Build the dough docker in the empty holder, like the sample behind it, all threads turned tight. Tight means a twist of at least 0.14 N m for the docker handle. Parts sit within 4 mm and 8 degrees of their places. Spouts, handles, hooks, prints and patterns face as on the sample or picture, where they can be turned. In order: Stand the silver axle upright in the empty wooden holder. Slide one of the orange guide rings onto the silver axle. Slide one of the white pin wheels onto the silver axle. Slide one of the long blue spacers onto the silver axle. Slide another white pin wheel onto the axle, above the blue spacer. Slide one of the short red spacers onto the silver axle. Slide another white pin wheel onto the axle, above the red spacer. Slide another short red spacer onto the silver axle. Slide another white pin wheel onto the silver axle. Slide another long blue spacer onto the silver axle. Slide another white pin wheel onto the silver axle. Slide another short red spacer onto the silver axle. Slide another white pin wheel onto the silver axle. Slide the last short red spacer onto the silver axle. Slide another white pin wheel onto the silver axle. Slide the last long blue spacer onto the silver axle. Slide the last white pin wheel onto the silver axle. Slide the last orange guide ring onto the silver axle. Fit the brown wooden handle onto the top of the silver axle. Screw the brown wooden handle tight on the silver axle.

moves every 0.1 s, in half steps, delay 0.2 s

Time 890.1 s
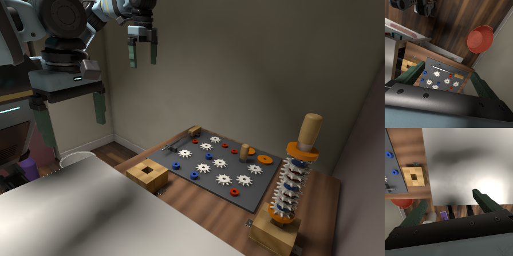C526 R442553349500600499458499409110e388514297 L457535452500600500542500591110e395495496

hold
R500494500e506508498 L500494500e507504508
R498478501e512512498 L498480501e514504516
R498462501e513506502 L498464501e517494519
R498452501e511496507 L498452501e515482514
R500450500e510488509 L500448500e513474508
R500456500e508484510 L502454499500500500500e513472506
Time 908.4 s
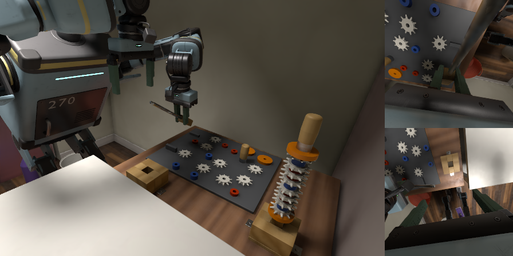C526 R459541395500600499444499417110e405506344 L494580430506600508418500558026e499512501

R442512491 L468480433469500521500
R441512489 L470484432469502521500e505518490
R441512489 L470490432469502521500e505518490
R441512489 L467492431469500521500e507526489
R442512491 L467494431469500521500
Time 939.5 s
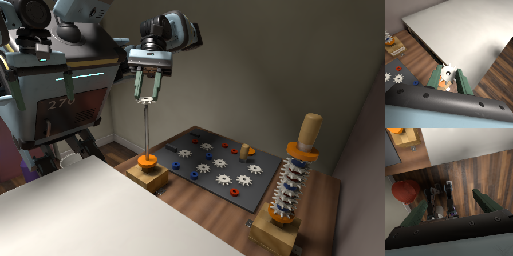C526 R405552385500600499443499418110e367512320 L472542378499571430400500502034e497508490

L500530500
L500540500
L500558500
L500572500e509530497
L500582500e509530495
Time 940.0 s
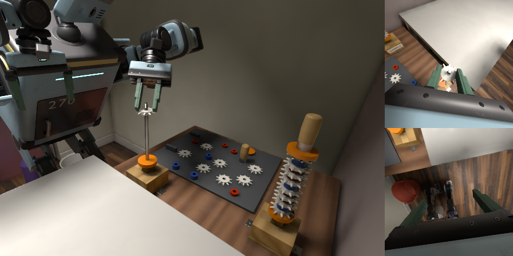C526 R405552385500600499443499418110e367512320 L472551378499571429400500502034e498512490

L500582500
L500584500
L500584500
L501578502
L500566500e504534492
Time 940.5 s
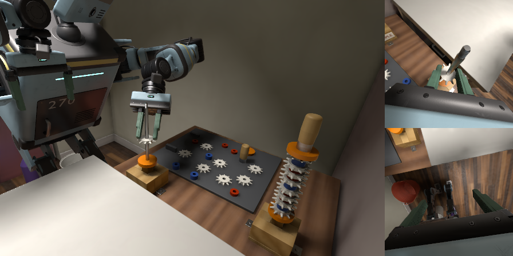C526 R405552385500600499443499418110e367512320 L472571378498571429400500502034e501521488

L502546499
L500528500499500498526
hold
L500504500500500500500
hold
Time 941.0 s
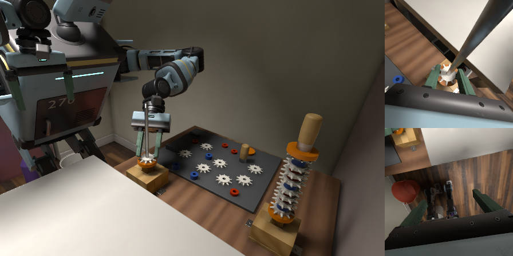C526 R405552385500600499443499418110e367512320 L472586378499571429400500502040e502530486

hold
hold
hold
hold
L501494515
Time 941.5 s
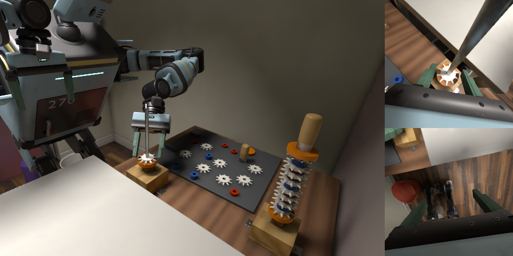C526 R405552385500600499443499418110e367512320 L472586378499571429400500502060e502531486

L503490533
L513488561500498500500
L525490578500494500476e505492581
L558508569500486500500e502500578
L583532549500478500500
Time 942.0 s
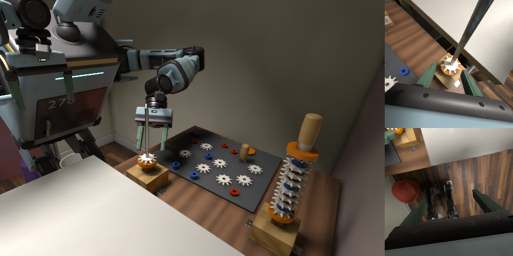C526 R405552385500600499443499418110e367512320 L474584387500571429400500501058e503530494

L583556530500474500500
L564572518500474500500
L533560510500480500500
L512536504500490500500e499520498
L503518501500496500500
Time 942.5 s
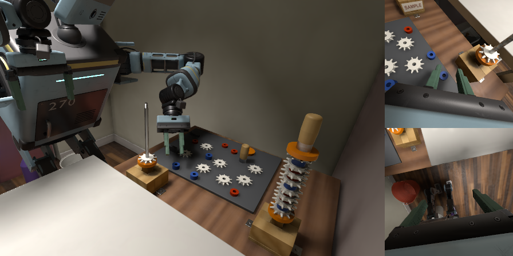C526 R405552385500600499443499418110e367513320 L492597397514571430402500481036e504538508

L502510499500498500500
L500510500502498499500
hold
hold
L498500501
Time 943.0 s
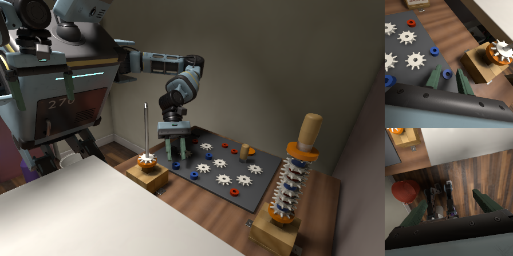C526 R405552385500600499443499418110e367512320 L493601397516571431403500477036e504541507

hold
hold
hold
L501512497
L503524497
L502526499
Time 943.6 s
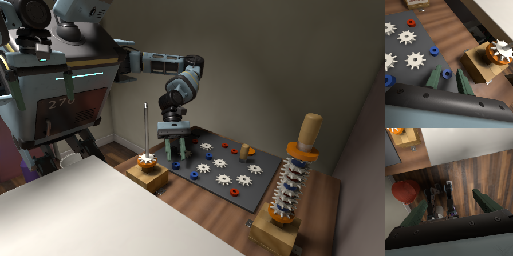C526 R405552385500600499443499418110e367512320 L493601397517571431403500477036e504541507

L502520499
L500514500
L500508500
hold
hold
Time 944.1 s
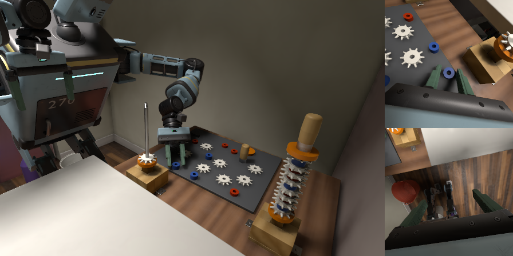C526 R405552385500600499443499418110e367512320 L493606397516571431403500477036e503545506

L500502500500500500464
hold
L500500500
hold
hold
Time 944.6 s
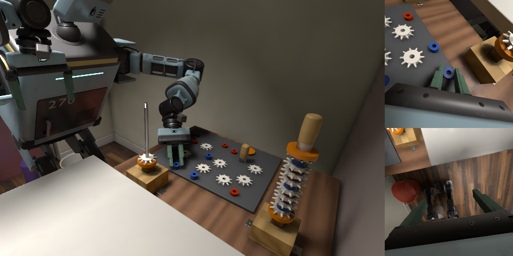C526 R405552385500600499443499418110e367512320 L493606397516571431403500477025e503546506

hold
L500484500
L500464500500502500500
L497436499500506500500e501448504
L494412496500508500500e499434504
L491394493500508500500e496428501
L488388489500510500500e492430503
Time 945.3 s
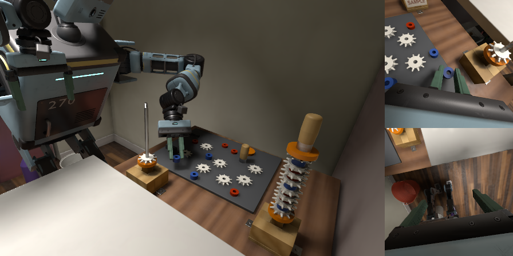C526 R405553385500600499443499418110e367512320 L493597397515571431402500480025e504540507

L485390488501510502500e490436497
L487386486500510500500e489436498
L487392488500510500500e487444494
L485390486500510500500e486446496
L484388484500510500500
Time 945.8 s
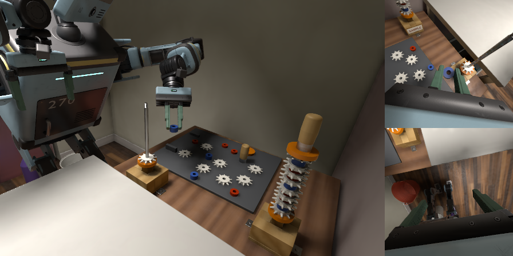C526 R405553385500600499443499418110e367512320 L489567394509571430401501488025e502522508

L479394482500510500500
L460412465500510500500
L444438448501510502500e486460441
L440470443500510500500
L449496452498506501500
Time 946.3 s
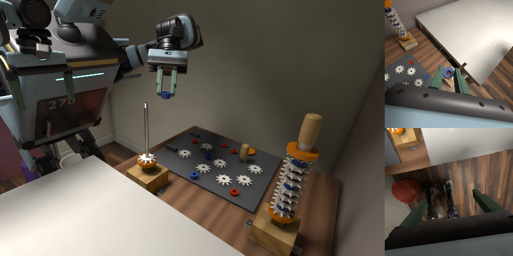C526 R405552385500600499443499418110e367512320 L484542389503571430400501497025e498510503

L471512472498504501500
L490514489
L499512496
L499508498
L500504500
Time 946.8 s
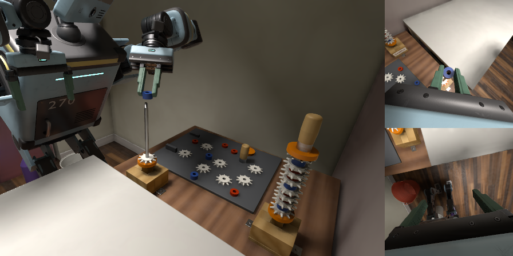C526 R405552385500600499443499418110e367512320 L473540379499571429400500502025e496506492

hold
L500502500
hold
hold
hold
L497502499
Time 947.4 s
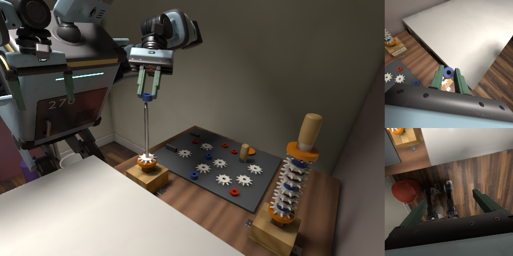C526 R405552385500600499443499418110e367512320 L473541378499571429400500502025e496506491

L495508498
L497514497
L497518497
L497522499
L500528500
L503542501e503510497
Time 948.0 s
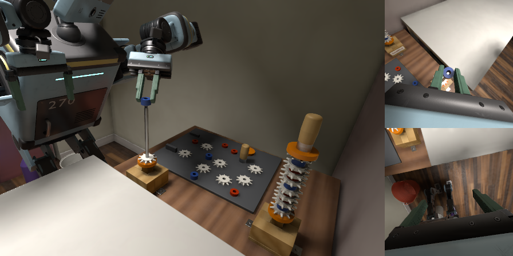C526 R405552385500600499443499418110e367512320 L472544378498571429400500502025e497507490

L502560499
L500576500
L500586500
L500590500
L500590500e512544492
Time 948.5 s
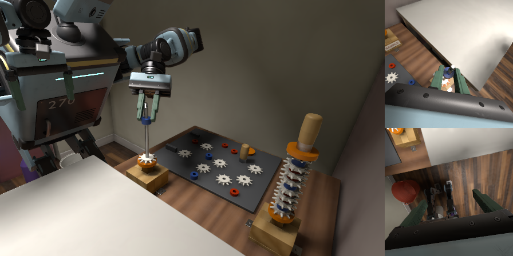C526 R405552385500600499443499418110e367512320 L472560378498571429400500502025e498512490

L500584500e509542490
L500576500e506542487
L501556502e503530490
L500532500500498500511e502518495
L500510500e501508497
